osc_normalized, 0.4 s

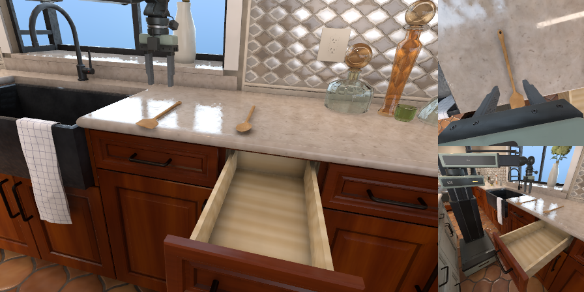R 382 578 1031, 0 0 -100, 100 0 0, 59. Camera 771 -210 1201, -20 88 -42, 97 24 4

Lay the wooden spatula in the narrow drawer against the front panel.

[-0.001, 0.001, -0.247, 0.000, 0.000, 0.000, -0.07]
